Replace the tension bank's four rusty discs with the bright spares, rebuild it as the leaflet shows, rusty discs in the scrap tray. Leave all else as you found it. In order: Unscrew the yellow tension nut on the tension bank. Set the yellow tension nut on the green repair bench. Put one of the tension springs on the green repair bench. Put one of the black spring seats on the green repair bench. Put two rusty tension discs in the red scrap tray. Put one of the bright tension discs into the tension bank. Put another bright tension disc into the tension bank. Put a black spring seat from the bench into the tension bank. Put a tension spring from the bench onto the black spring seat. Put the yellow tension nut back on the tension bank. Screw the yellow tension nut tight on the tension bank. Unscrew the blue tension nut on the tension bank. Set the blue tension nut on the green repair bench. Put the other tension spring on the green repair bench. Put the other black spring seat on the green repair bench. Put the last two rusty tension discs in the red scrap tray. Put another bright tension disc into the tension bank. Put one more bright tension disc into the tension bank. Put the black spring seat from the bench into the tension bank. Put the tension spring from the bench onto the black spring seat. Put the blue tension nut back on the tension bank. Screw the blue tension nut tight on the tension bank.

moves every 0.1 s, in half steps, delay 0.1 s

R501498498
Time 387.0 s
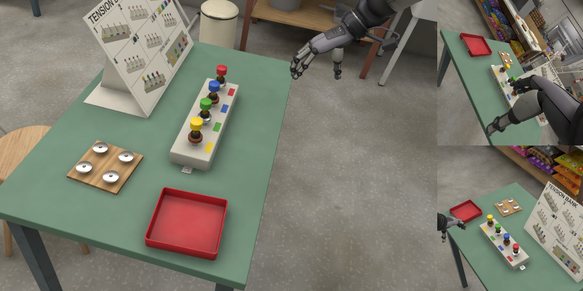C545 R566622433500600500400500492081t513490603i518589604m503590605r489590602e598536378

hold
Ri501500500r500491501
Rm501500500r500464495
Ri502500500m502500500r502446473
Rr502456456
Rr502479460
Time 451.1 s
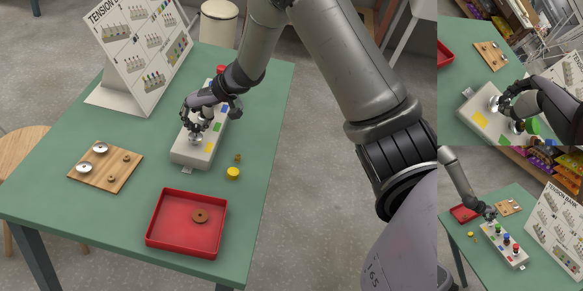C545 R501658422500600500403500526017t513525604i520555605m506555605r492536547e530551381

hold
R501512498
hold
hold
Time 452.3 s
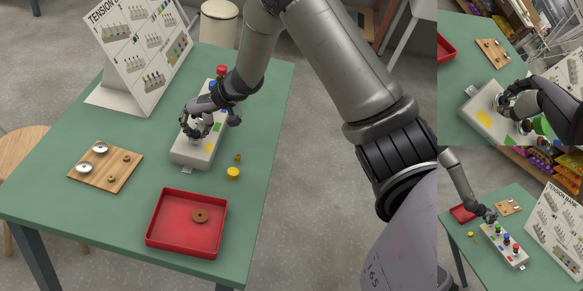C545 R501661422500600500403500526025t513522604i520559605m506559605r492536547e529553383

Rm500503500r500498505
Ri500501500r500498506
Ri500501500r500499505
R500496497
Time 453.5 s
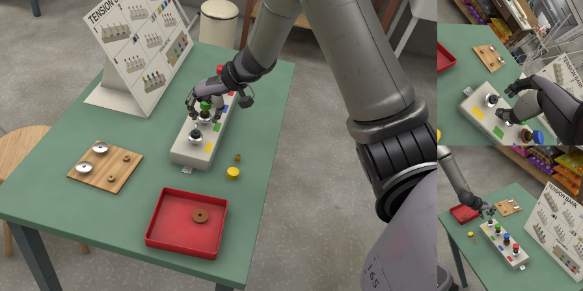C545 R508648421500600500403500526032t512517604i520562605m506562605r492534555e535543376

R583550490
R586570490
R580584490
R572592491
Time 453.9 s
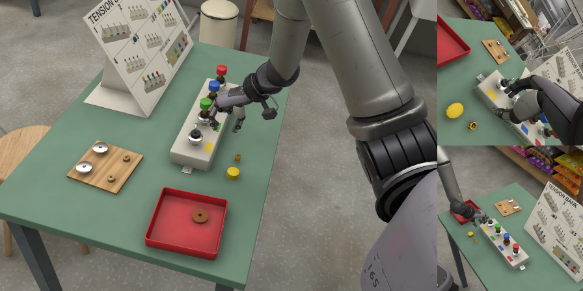C545 R521657420500600500403500526032t512517604i520562605m506562605r492534555e537548384

R552584495
R534570495e511554557
R517544496
hold
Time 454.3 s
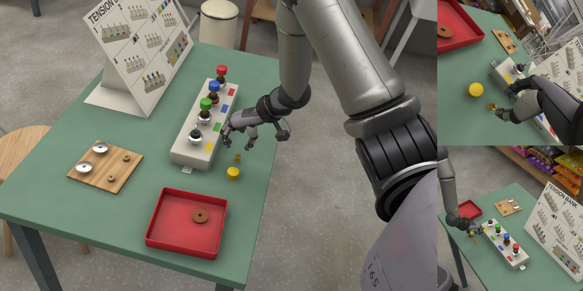C545 R527668419500600500403500526032t512517604i520562605m506562605r492534555e537555392

R503508497
hold
hold
hold
R501514498t500502500i500499500m500499500
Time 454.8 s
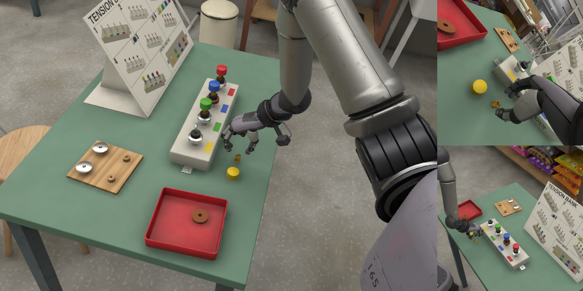C545 R528670419500600500403500526032t512517604i520562605m506562605r492534555e538557394

R501530498t501507499i500497499m500497499
R501542498t500502500i500499500m500499500
R501542498t500505499i500497500m500497500
R501530498t500499500
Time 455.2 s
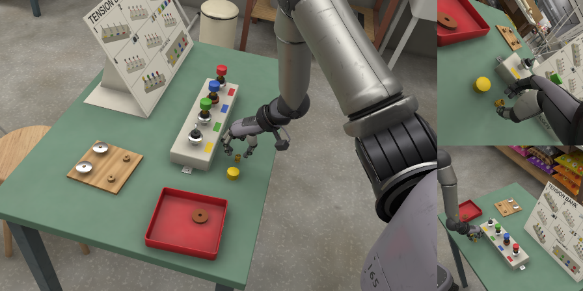C545 R528675419500600500403500526027t513521604i520560605m506560605r492534555e539561397

Rt500503500i500499500m500499500
Rt500498500
Rt500503500i500498500m500498500
Rt500498500i500499500m500499500
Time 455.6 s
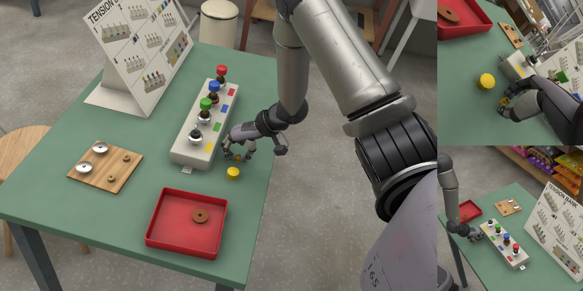C545 R528678419500600500403500526023t513522604i520558605m506558605r492534555e539563399

hold
Rt500502500i500497500m500496500
Ri500496500
Ri500495500m500495500
Rt500503500i500495500m500495500
Ri500495500m500495500
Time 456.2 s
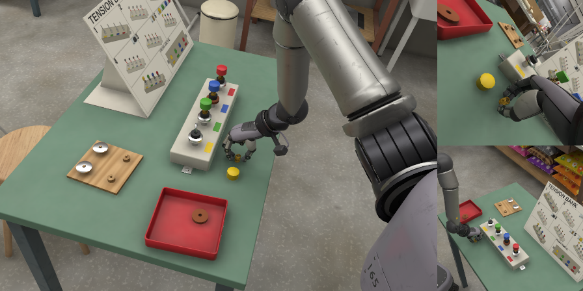C545 R528678419500600500403500526016t513524604i520553605m506553605r492534555e539563399

Rt500503500i500495500m500495500
hold
Rt500503500
Rt500501500
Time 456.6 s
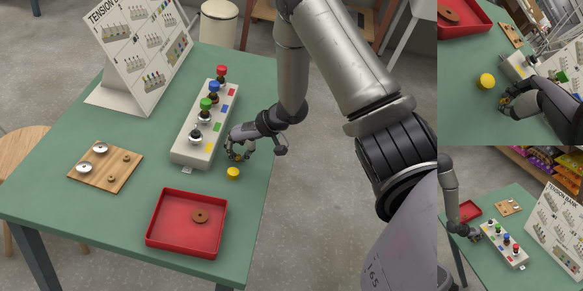C545 R528678419500600500403500526010t513526604i520549605m506548605r492534555e539563399

Rt500506499i499497499m499497499r500500499
R500496497t500507498i499496498m499496498r500500497
R498478499t500509497i499495498m500495498
R496454499t501508498
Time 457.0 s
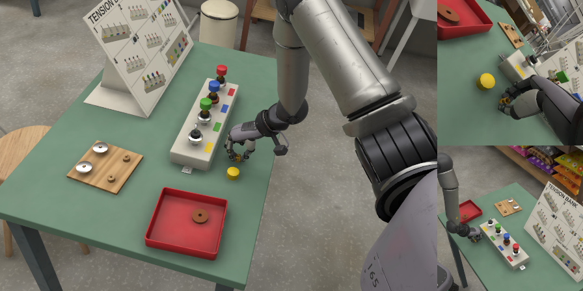C545 R528677419500600500403500526007t513527604i520548605m505547605r492534553e539563398

R479422500r500500498
R460398500r500500498
R436386503r500500498
R418386506
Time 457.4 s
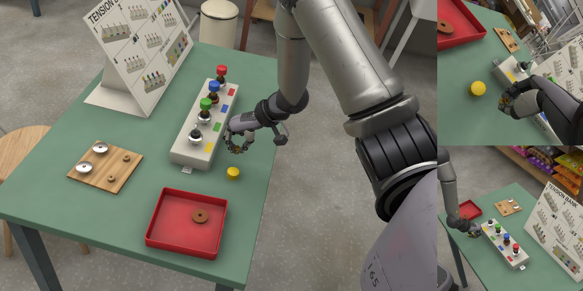C545 R526668419500600500403500526007t513528604i520548605m506547605r492534551e537555392

R404390507r500500498
R398400507
R404424507
R415454506r500501499e491488471
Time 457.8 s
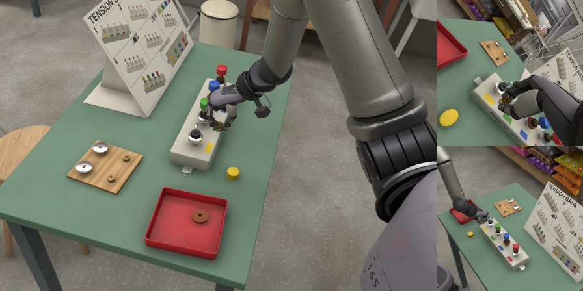C545 R510649421500600500403500526007t513528604i520548605m506547605r492534549e536543377

R441492504
R466518502
R486524501
Ri499496499r500501499
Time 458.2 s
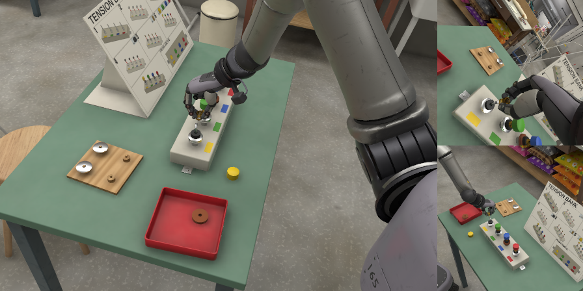C545 R501648422500600500403500526007t513528604i520548605m506547605r492535548e534544377

hold
hold
hold
R498500499
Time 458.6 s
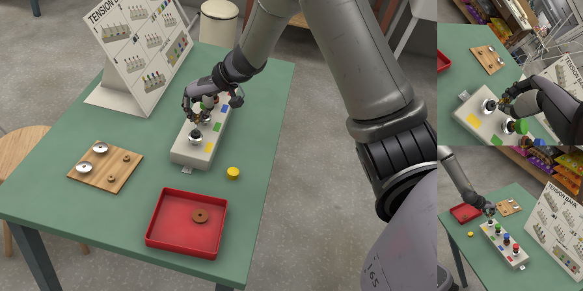C545 R501649422500600500403500526007t513528604i520548605m506547605r492536547e534545377

R497502500
R498508499
R500514500
R501524498
R501532498
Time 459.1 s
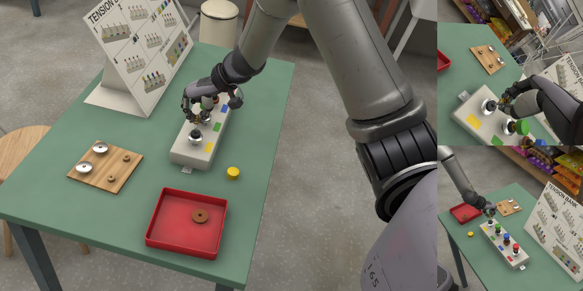C545 R500651422500600500403500526007t513528604i520548605m506547605r492536547e533546378

R500538497
R500538497
R501528498
hold
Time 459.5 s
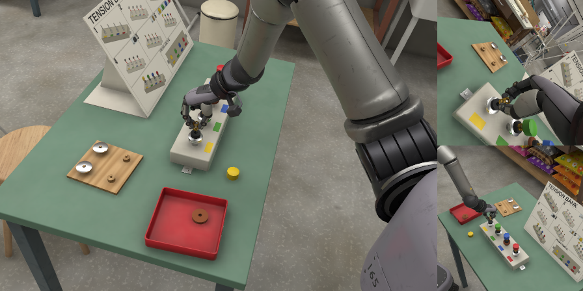C545 R500657422500600500403500526007t513528604i520548605m506547605r492536547e532550381

hold
hold
hold
Rt500506498i500497499m499497499r500501500
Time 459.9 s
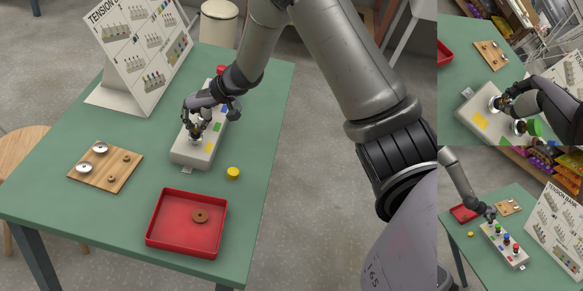C545 R500658422500600500403500526007t513528604i520548605m506547605r492536547e531550382

Rt500502500i500499500m500499500r500501500
Rt500499500i500501500m500501500r500499500
Rt500498500i500502500m501502500r500499500
Rt500497500i500504500m500504500
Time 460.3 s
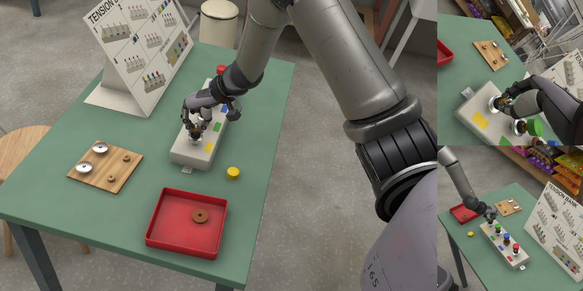C545 R500658422500600500403500526010t513526605i520549605m506548605r492535547e531550382

Rt500496500i500505500m500505500
Rt500489500i500513500m500514500r500499504
Rt500491500
Ri500509500m500509500r500500506
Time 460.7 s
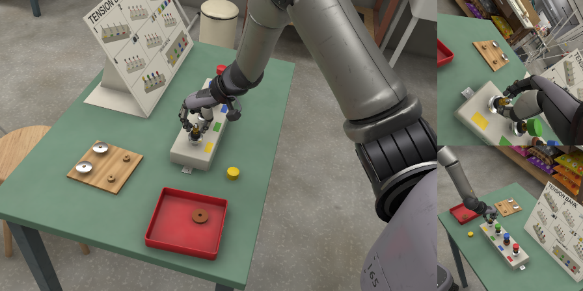C545 R500658422500600500403500526030t513518605i520560605m506560605r492534550e531550382

Rr500499505
Rm499501500
hold
R500494497
R500476497
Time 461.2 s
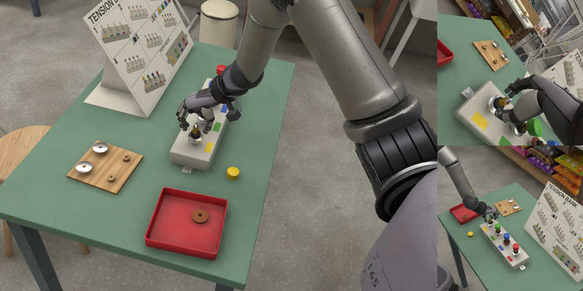C545 R500658422500600500403500526036t513515605i520564605m505563605r492533555e531550382

R503452497
R515432489r500500501
R530428478
R553458464
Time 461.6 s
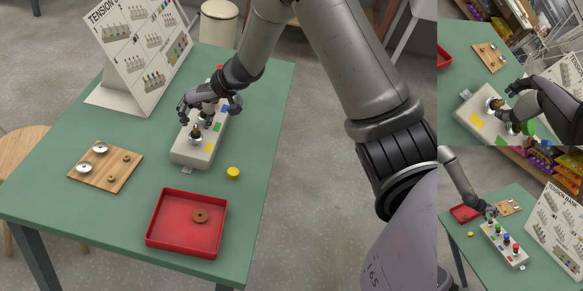C545 R501651422500600500403500526036t513515605i520564605m505563605r492533555e534545377

R573498452
R584536446
R587562443
R582584444
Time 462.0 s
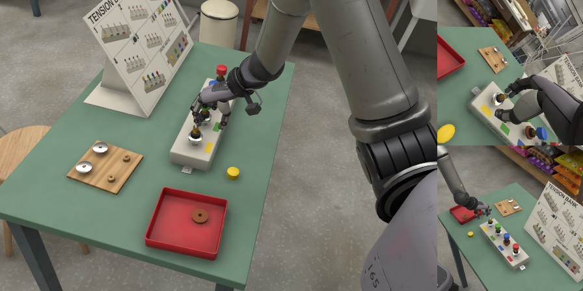C545 R512651415500600500403500526036t513515605i520564605m505563605r492533556e536543376

R576598449500500500500
R557596462
R539580476
R522552487
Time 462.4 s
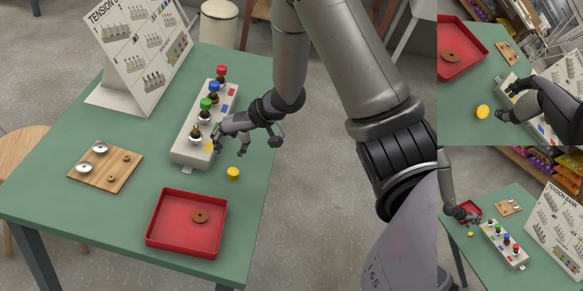C545 R523665407500600500403500526036t513515605i520564605m505563605r492533556e533553386

hold
R504510495
hold
hold
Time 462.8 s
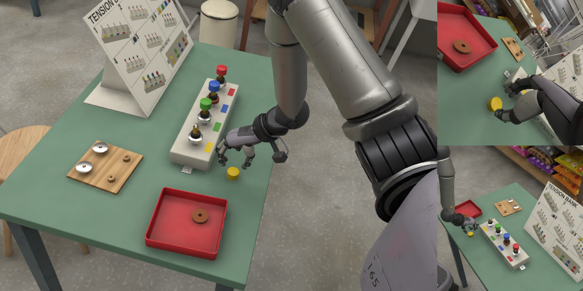C545 R525670406500600500403500526036t513515605i520564605m505563605r492533556e532556389

hold
R500516497
R501530496
R503542497
R503542497
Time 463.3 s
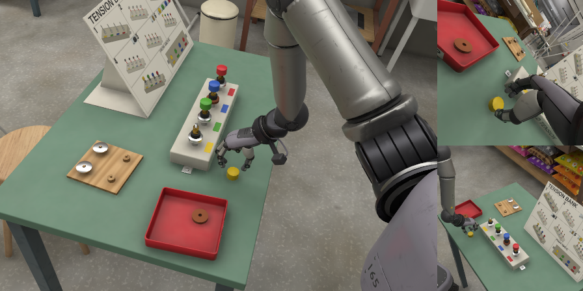C545 R525673406500600500403500526036t513515605i520564605m505563605r492533556e532559391

R501532498
hold
hold
hold
